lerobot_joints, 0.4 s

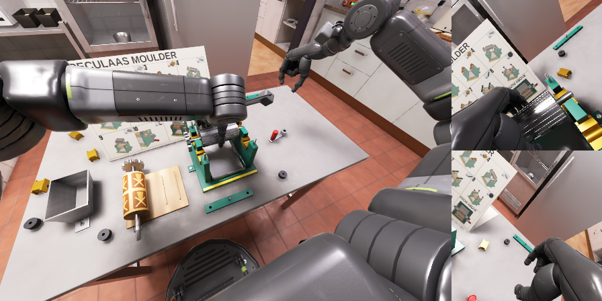R joints 135 81 -104 101 92 -74 12, 484 -433 1012, 0 0 -100, 99 16 0, 23, tips 15 20 125, 15 73 126, 6 44 74, -10 40 66, -21 40 59. L joints 115 -7 -97 93 69 -85 101, 447 -162 912, -1 -2 -100, -100 4 1, 68, tips 15 -5 124, 21 -88 126, 4 -88 125, -13 -88 122, -27 -94 107. Torso joints 193. Base. Camera 139 -37 1268, 53 -28 -80, -40 -91 6
{"right_j1.pos": 134.8, "right_j2.pos": 81.3, "right_j3.pos": -104.3, "right_j4.pos": 101.1, "right_j5.pos": 92.4, "right_j6.pos": -73.8, "right_j7.pos": 11.5, "right_grip.pos": 24, "right_thumb_x.pos": 14.6, "right_thumb_y.pos": 20.2, "right_thumb_z.pos": 124.6, "right_index_x.pos": 15.1, "right_index_y.pos": 73.4, "right_index_z.pos": 125.9, "right_middle_x.pos": 6.4, "right_middle_y.pos": 43.9, "right_middle_z.pos": 73.8, "right_ring_x.pos": -9.9, "right_ring_y.pos": 40.3, "right_ring_z.pos": 66.2, "right_little_x.pos": -21.2, "right_little_y.pos": 39.6, "right_little_z.pos": 59.1, "left_j1.pos": 114.8, "left_j2.pos": -7.1, "left_j3.pos": -97.1, "left_j4.pos": 92.7, "left_j5.pos": 69.2, "left_j6.pos": -84.5, "left_j7.pos": 100.6, "left_grip.pos": 71, "left_thumb_x.pos": 14.7, "left_thumb_y.pos": -4.9, "left_thumb_z.pos": 124.4, "left_index_x.pos": 20.5, "left_index_y.pos": -88.0, "left_index_z.pos": 125.6, "left_middle_x.pos": 3.9, "left_middle_y.pos": -87.8, "left_middle_z.pos": 125.2, "left_ring_x.pos": -12.5, "left_ring_y.pos": -88.0, "left_ring_z.pos": 121.6, "left_little_x.pos": -27.4, "left_little_y.pos": -94.3, "left_little_z.pos": 107.3, "t1.pos": 193.1, "forward.pos": 0.0, "left.pos": 0.0, "turn_left.pos": 0.0}

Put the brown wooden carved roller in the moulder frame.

{"right_j1.pos": 134.8, "right_j2.pos": 81.3, "right_j3.pos": -104.3, "right_j4.pos": 101.1, "right_j5.pos": 92.4, "right_j6.pos": -73.8, "right_j7.pos": 11.5, "right_grip.pos": 25, "right_thumb_x.pos": 14.7, "right_thumb_y.pos": 20.2, "right_thumb_z.pos": 124.6, "right_index_x.pos": 15.0, "right_index_y.pos": 73.2, "right_index_z.pos": 125.9, "right_middle_x.pos": 6.5, "right_middle_y.pos": 44.1, "right_middle_z.pos": 74.2, "right_ring_x.pos": -9.9, "right_ring_y.pos": 40.0, "right_ring_z.pos": 65.6, "right_little_x.pos": -21.9, "right_little_y.pos": 39.7, "right_little_z.pos": 58.6, "left_j1.pos": 113.9, "left_j2.pos": -6.8, "left_j3.pos": -94.5, "left_j4.pos": 92.5, "left_j5.pos": 68.5, "left_j6.pos": -87.0, "left_j7.pos": 99.2, "left_grip.pos": 72, "left_thumb_x.pos": 14.8, "left_thumb_y.pos": -4.7, "left_thumb_z.pos": 124.4, "left_index_x.pos": 20.5, "left_index_y.pos": -89.2, "left_index_z.pos": 125.5, "left_middle_x.pos": 3.9, "left_middle_y.pos": -89.1, "left_middle_z.pos": 125.2, "left_ring_x.pos": -12.5, "left_ring_y.pos": -89.2, "left_ring_z.pos": 121.5, "left_little_x.pos": -27.3, "left_little_y.pos": -95.2, "left_little_z.pos": 106.5, "t1.pos": 193.1, "forward.pos": 0.0, "left.pos": 0.1, "turn_left.pos": 0.0}
